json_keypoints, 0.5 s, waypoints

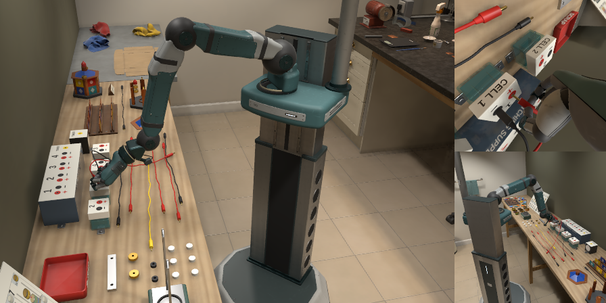R 555 -412 106, 18 -89 -43, 90 32 -29, 0, tips 18 35 105, 19 55 107, 7 45 62. Base. Camera 1353 645 947, -72 -47 -50, -55 83 1
{"arm": {"points": [533.5, -305.9, 156.7, 546.0, -415.6, 108.5, 564.3, -409.0, 102.6], "thumb": [18.3, 34.9, 105.5], "index": [19.4, 55.3, 107.4], "middle": [6.7, 45.1, 61.6]}, "base": [0.0, 0.0, 0.000]}

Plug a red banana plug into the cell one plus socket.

{"arm": {"points": [537.8, -309.6, 149.3, 551.2, -419.4, 101.8, 569.4, -413.0, 96.4], "thumb": [19.8, 44.9, 100.5], "index": [20.5, 45.6, 101.5], "middle": [6.7, 45.1, 61.5]}}
